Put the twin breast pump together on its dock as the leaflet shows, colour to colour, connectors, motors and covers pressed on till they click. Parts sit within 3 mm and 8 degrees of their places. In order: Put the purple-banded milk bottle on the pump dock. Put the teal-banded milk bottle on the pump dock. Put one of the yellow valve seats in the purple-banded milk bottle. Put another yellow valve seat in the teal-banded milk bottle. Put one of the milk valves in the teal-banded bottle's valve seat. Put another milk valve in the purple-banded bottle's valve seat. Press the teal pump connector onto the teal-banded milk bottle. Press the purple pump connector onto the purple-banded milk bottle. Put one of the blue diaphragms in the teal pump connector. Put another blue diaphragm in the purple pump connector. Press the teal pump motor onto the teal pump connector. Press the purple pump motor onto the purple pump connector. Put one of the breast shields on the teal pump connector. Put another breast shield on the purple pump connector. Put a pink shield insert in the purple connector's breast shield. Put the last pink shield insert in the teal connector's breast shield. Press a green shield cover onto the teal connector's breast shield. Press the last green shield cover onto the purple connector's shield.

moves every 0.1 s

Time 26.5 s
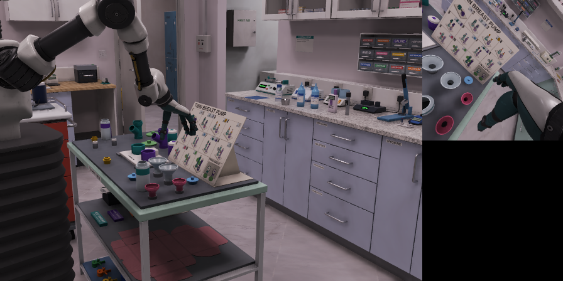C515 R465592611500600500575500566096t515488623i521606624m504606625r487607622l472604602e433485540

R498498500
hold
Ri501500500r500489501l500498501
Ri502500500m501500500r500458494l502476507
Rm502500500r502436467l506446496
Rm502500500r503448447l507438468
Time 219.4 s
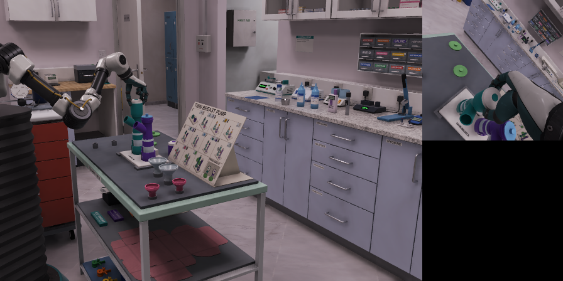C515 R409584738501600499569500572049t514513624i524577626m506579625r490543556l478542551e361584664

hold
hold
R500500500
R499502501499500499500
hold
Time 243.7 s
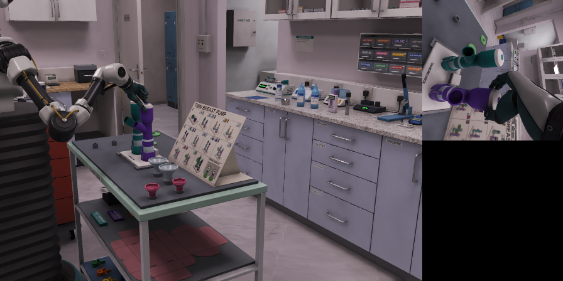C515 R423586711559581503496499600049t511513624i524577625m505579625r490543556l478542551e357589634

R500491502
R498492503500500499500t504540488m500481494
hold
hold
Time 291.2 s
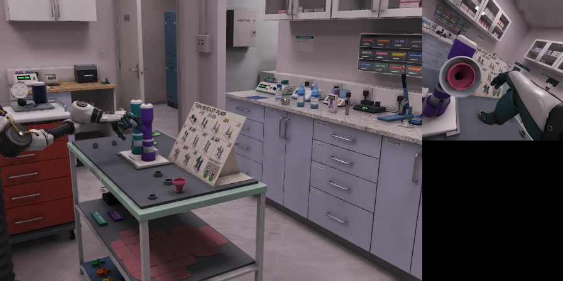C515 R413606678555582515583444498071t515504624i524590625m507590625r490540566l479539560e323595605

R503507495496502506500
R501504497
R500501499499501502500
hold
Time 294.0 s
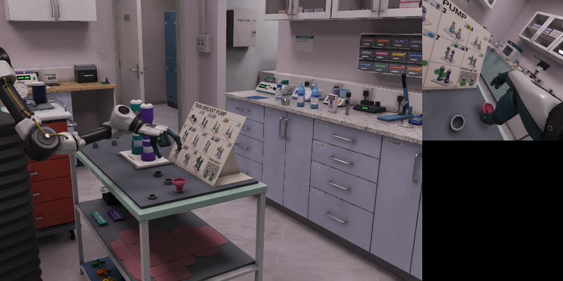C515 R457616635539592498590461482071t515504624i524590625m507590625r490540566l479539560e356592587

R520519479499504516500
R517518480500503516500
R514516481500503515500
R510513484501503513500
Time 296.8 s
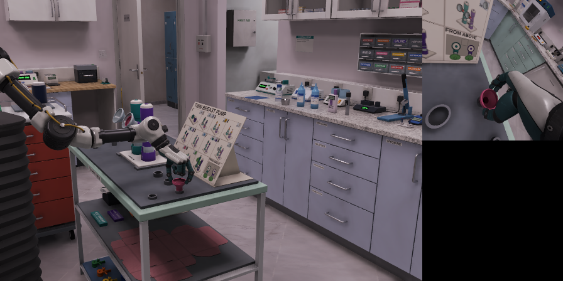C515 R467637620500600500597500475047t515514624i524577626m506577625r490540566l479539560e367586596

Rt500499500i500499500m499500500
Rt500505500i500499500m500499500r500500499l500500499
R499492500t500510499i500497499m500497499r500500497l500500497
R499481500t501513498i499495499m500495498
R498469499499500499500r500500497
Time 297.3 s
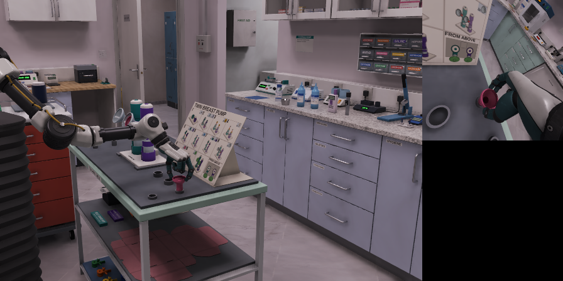C515 R467633620500600500597500475045t515516624i524577625m506577625r490540564l479539557e367585595

R496461498497500497500t501511499i499493500m500493499r500500497l501500498
R488460498494499494500i500493499l501501498
R477463498490498490500r500500497l501500498
R466470500488496487500t501512498m500494499r500500497l500500498
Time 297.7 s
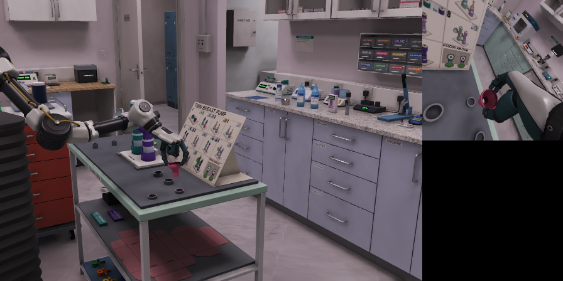C515 R462618619511599490597487477045t515515625i524575625m506576625r491540561l480540555e366582585

R458477504489494486500
R452482508491493485500t501513498m500495499r499501497l500500498
R449486510494492485500
R450488511497492487500
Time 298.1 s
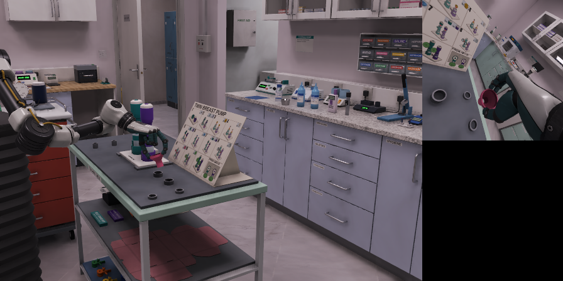C515 R444611621533593481593465490045t515515624i524576625m506576625r490541558l479540553e357582570

R454489510499492490500r500501499l500501499
R459490509500493492500
R465491507501494493500
R470492507501495494500r500501499l500501499
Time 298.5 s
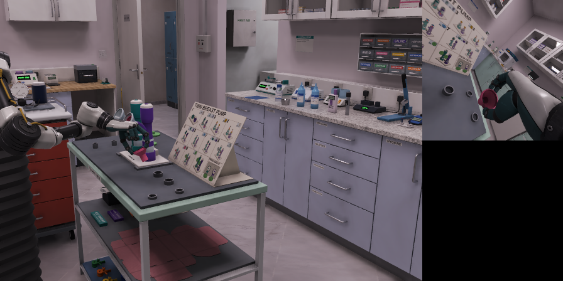C515 R428607624545588485589454498045t515515624i524576625m506576625r490541557l479541552e350579560

R476493506501496496500
R483495505501497498500
R492497503
hold
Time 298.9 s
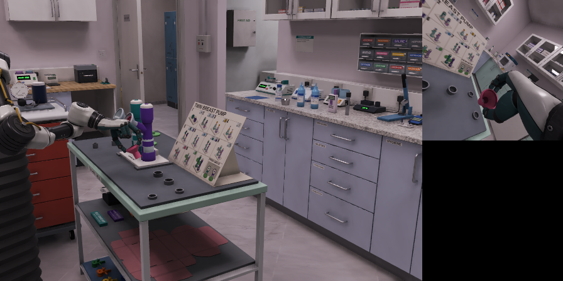C515 R423606625548587488587451500045t515515624i524576625m506576625r490542556l478542551e347578557

hold
hold
hold
hold
R499499503
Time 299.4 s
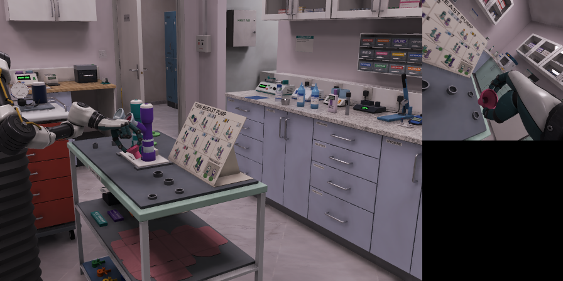C515 R423606625548587488588452500045t515515624i524576625m506576625r490542556l478542551e347578557

R500500504
hold
hold
hold
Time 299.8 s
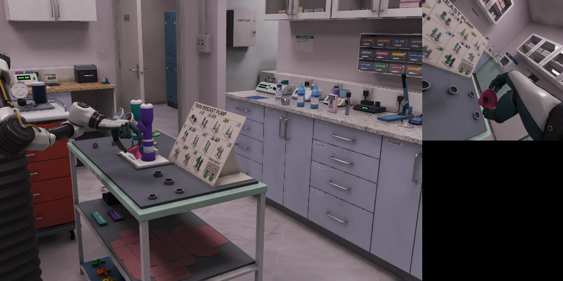C515 R423606626548587488588452500045t515515624i524576625m506576625r490542556l478542551e346580558

B500503504
B498512514
B496525529
R496497504500500499500 B493538544
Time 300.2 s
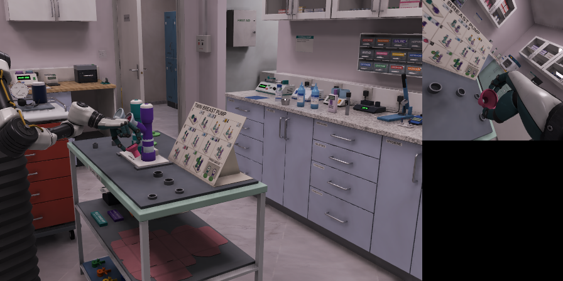C515 R419607637548587491588452505045t515515624i524576625m506576625r490542556l478542551e345580563

B491548555
B489554561
B489555563
B490553561
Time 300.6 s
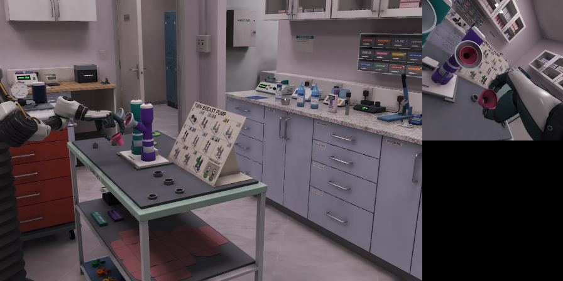C515 R394606674550587499585451520045t515515624i524576625m506576625r490542556l478542551e337580586

B491546554
Rt502513498i499494499r499501499 B493537544
B495524529
B498511513
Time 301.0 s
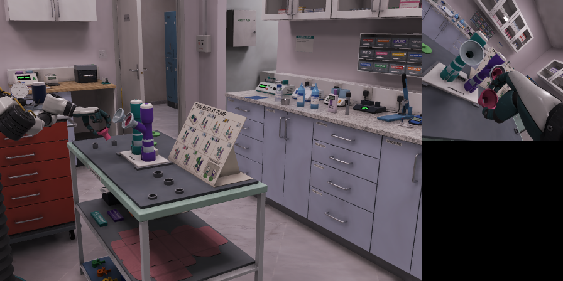C515 R377606693550586505582451530045t516516624i524576625m506576625r490543556l478542551e329579602

hold
hold
hold
hold
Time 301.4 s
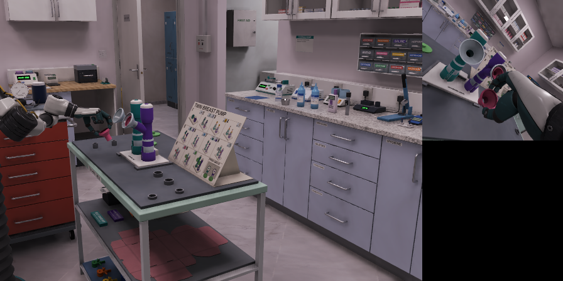C515 R379607693549587505582451530045t516516624i524576625m506576625r489543556l478542551e329579603

hold
hold
hold
hold
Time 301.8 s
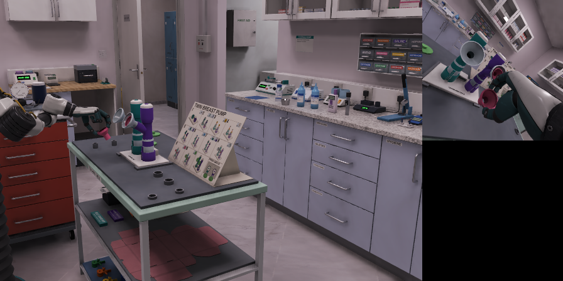C515 R378606693550587505582451530045t516516624i524576625m506576625r489543556l478542551e329580603

R501495507502499497500
R500490513504498493500t500512498
R499486518506498490500
R498484520506498489500
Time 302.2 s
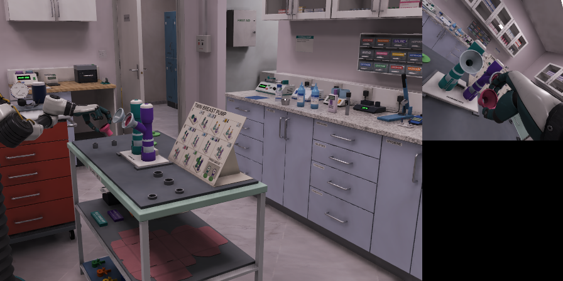C515 R379602698558581511576442528045t516516624i524576625m506576625r489543556l478542551e324586605

R497482524506497487500
R496481527505497485500
R493481528504497484500
R491482528502498485500
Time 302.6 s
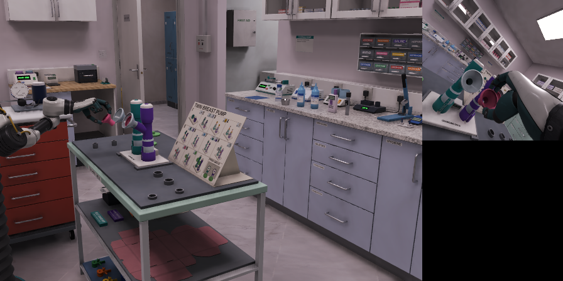C515 R378594708572567518562426527045t516516624i524576625m506576625r489543556l478542551e313598615

R490484528501498487500
R490486527500498489500
R491489524500498491500
R493492521500498492500
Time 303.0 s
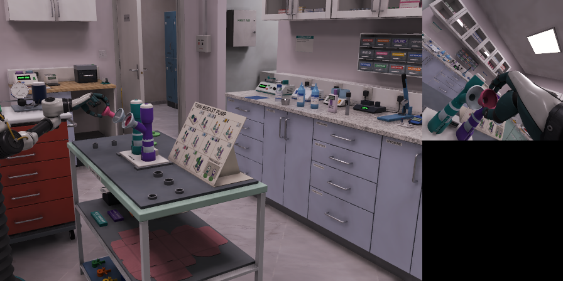C515 R374589719581556520550418528045t516516624i524576625m506576625r489543556l478542551e304605627

R497497517500498495500
R500500512500499497500
hold
R500499502
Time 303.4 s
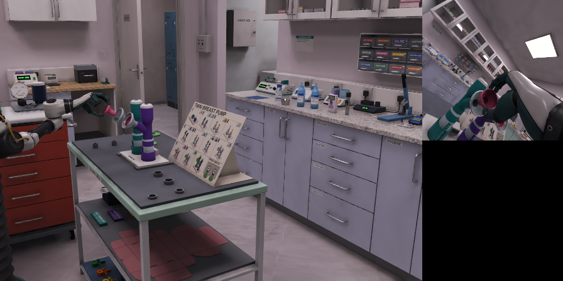C515 R375589723583552520546416529045t516516624i524576625m506576625r489543556l478542551e302606632

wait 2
R499499500
R501500501
R511506504499501499500
R520511506498503499500
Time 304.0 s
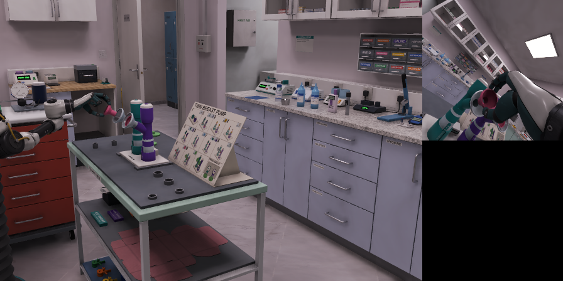C515 R376590723583552520546416529045t516516624i524576625m506576625r489543556l478542551e304606632

R520511506
R513507504499501500500
R507504503t499512499i499494500
R504503503
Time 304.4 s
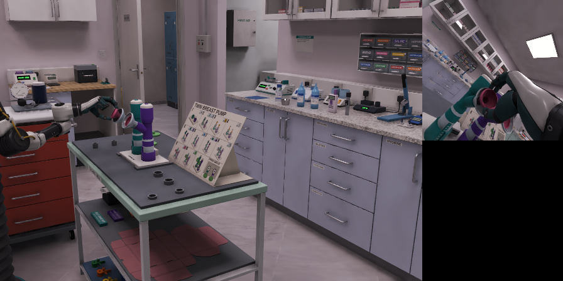C515 R383594725584552517546416529045t516516624i524576625m506576625r489543556l478542551e307605635

R501501503
R499499503
R499499502501499500500
R499499500502497501500
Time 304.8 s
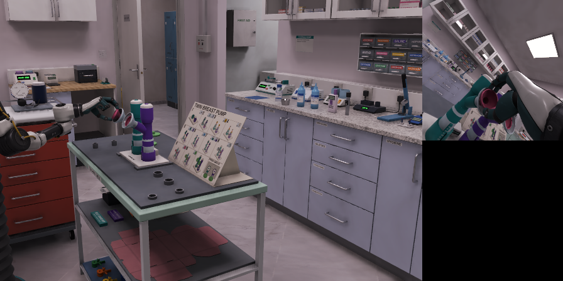C515 R384595726584552518546416529045t514515624i524576626m506576625r489543556l478542551e307605636

R501499496504493502500
R503498493506489504500
R505498491507486504500
R505499492507486504500t502513498m500494498
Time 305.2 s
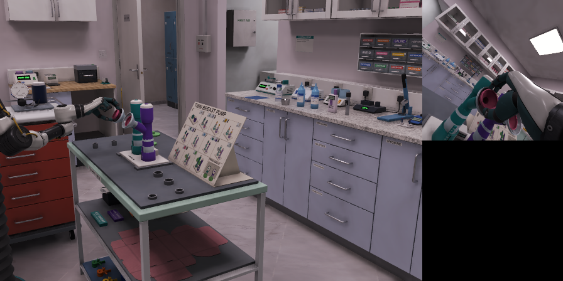C515 R385595724578554533546416529045t515515624i524576626m506576625r489543556l478542551e314600625

R505501496505491503500
R504501500
R502501502
hold
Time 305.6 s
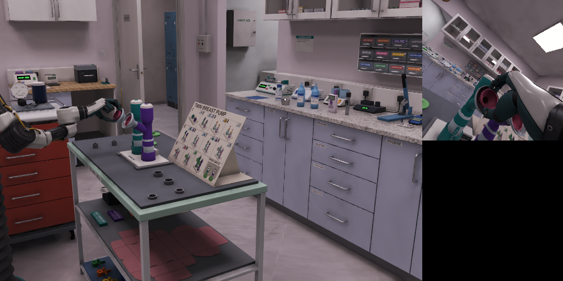C515 R387596724573554541546416529045t516516624i524576626m506576625r489543556l478542551e320596620

hold
R500499501
hold
Rt500506499i499497499m500497499
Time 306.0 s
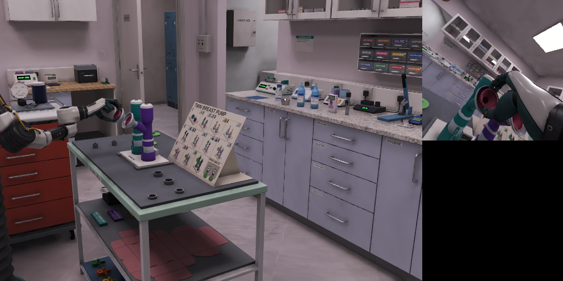C515 R387596724573554541546416529045t516516624i524576626m506576625r489543556l478542551e319596620

R499499500t499500500i500500501m500499500
R498498500t500498500i500502500m500502500
R498498500t500496500i500504500m500504500
R494498498t500494500i500508499m500506500r500499502l500499501
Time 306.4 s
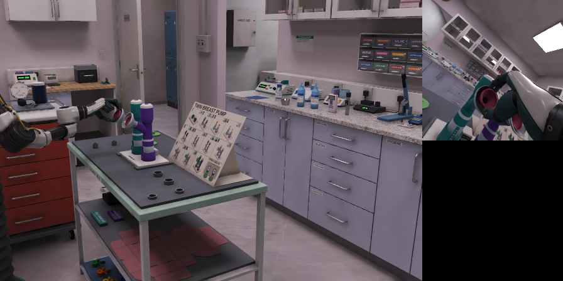C515 R386595723573554541546416529048t516515624i524578626m506578625r489543556l478542551e319596620

R487498495t500494500r500498506l500499503
R486497494t500497500i500504500r500499504
R491497497t499500500i499500500r501498504l501498506
Rt500501500i500499500r500499505l501499504
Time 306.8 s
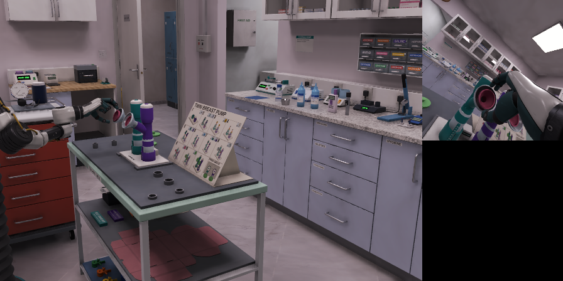C515 R382595721573554541546416529059t515510624i524584626m506583625r490541560l478540555e318596617

Rl500500503
Rt500501500i500499500r500501503l500500502
Rt500507500i500494500m500494500r500500502l501500502
R498499500t500512500i500488500m500488500
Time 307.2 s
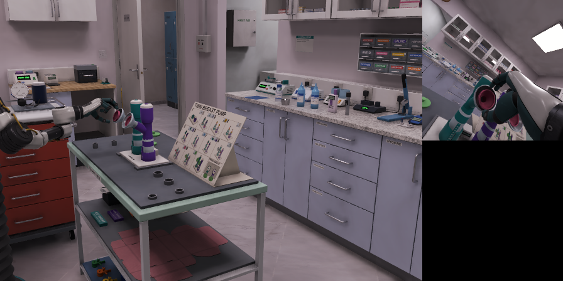C515 R383595721573554541546416529055t515512624i524582625m506582625r490540565l478539559e318596617

Rt500512500i500488500m500488500r500500501
Rt500511500i500489500m500489500
R500499501t500502500i500499500m500499500
R501500502t500506499i500496499m500496499r500500498l500500498
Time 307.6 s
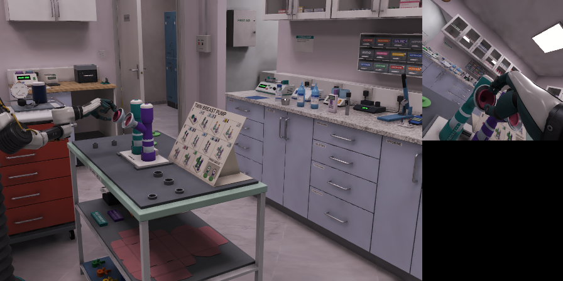C515 R382595721573554541546416529029t515524624i524569626m506569625r490540566l479539559e318596617

R502500503t500499500i500499500m500499500r499500500l500499500
R504500504t500504499i500495499m500496499r500500499
R506500505t500501500i500499500m500499500r500500501l500500501
R507500505t500504500i500499500m500498500
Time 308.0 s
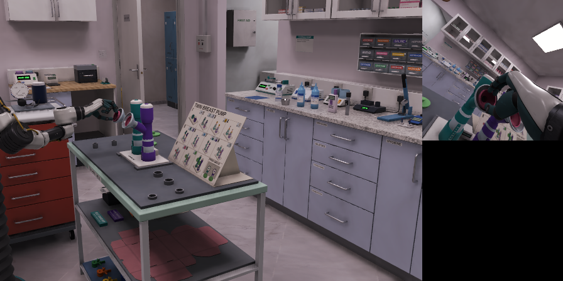C515 R384596722573554541546416529024t515527624i524566625m506567625r490540565l479539559e318596618

R506500505t500500501m500500501
R506501505t500503500i500498500m500498500
R505502505t500508498i499495499m500496499r500500497l500500498
R504501504l501500497
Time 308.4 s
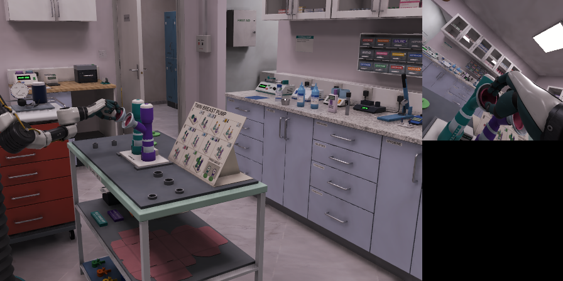C515 R387596724573554541546416529018t515531623i524565625m506565625r490540565l479539559e319596621

R503501503t500495501i500502500m500502500r500500501l500500501
R502500502t500490502i501504501m500504501r500500502l500500502
R500500501t499489503l500500502
R495497498t499489503
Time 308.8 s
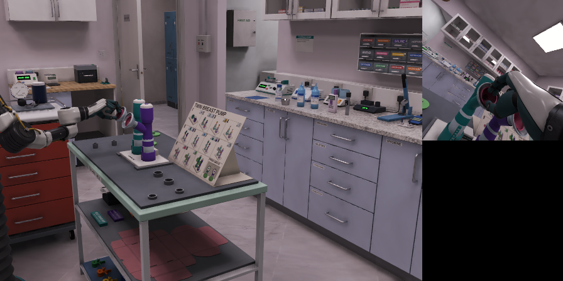C515 R387596724573554541546416529020t516531623i524566625m506566625r490540566l478539559e319596621

R490494495t499490502
R491492496t500498500
Rt500502499
Rt501504499
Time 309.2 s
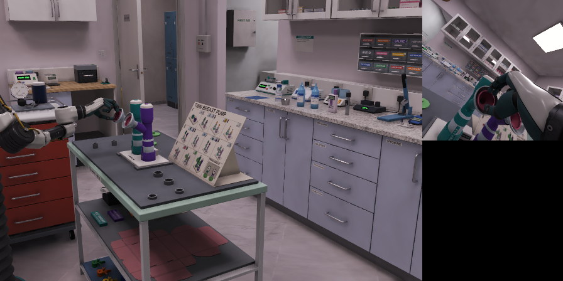C515 R385595723573554541546416529028t515524625i524566625m506567625r490540566l479539559e319596619

hold
Rt500502500
hold
hold
R499498500
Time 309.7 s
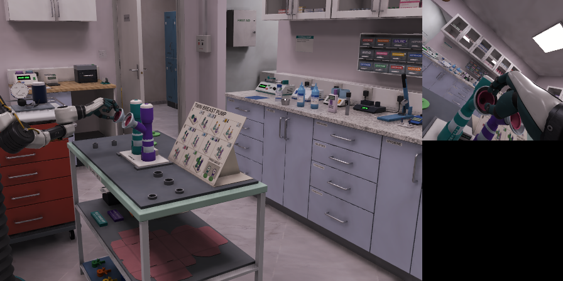C515 R385595723573554541546416529025t515527624i524566625m506567625r490540566l479539559e319596619

hold
hold
hold
R499501501
R500504502
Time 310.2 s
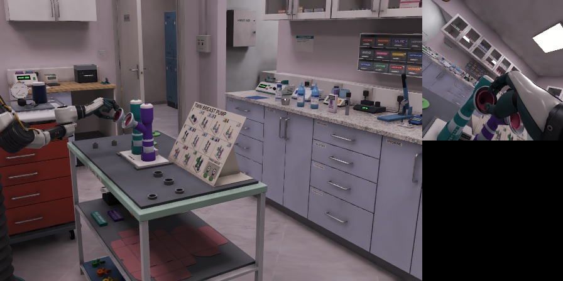C515 R385595723573554541546416529025t515527624i524566625m506567625r490540566l479539559e319596619

R503504504
R506503505
R506502505
R505501504
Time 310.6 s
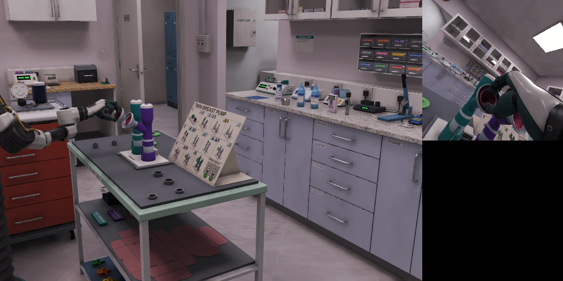C515 R387597724573554541546416529024t515527624i524566625m506567625r490540566l479539559e319596621

R503500503
R500499501
R493495497
R488491494
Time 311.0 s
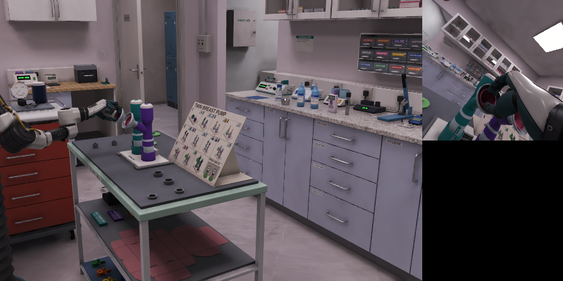C515 R387597724573554541546416529024t515527624i524566625m506567625r490540566l479539559e319596620

R490491495
hold
hold
hold
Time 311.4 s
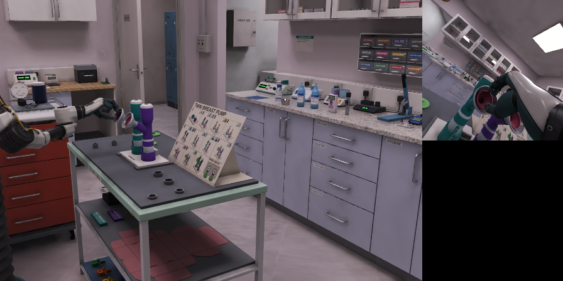C515 R385595723573554541546416529024t515527624i524566625m506567625r490540566l479539559e319596619

R491493496t500494500i500506500m500506500
R484487492t500492500i500508500m500508500
R479483488
R480484489m500503500
